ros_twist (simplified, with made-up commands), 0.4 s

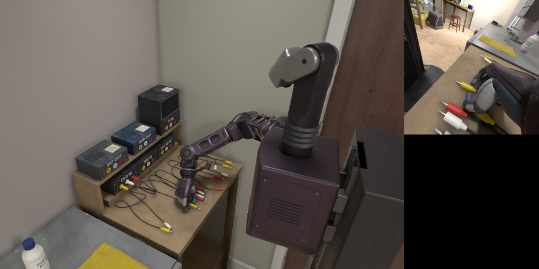R 372 -222 800, -34 5 -94, 14 99 0, 10, tips 14 24 91, 15 56 92, 6 36 62, -8 33 56, -18 33 50. Base. Camera 56 538 1619, 30 -80 -51, -93 -37 3

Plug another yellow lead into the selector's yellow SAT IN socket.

twist: {linear: {x: -0.027, y: 0.003, z: -0.006}, angular: {x: 0.00, y: 0.00, z: 0.00}}
gripper: {position: 0.010}
thumb: {thumb_x: 0.000, thumb_y: 0.000, thumb_z: 0.000}
index: {index_x: 0.000, index_y: 0.000, index_z: 0.000}
middle: {middle_x: 0.000, middle_y: 0.000, middle_z: 0.000}
ring: {ring_x: 0.000, ring_y: 0.000, ring_z: 0.000}
little: {little_x: 0.000, little_y: 0.000, little_z: 0.000}
cmd_vel: {linear: {x: 0.000, y: 0.000}, angular: {z: 0.000}}
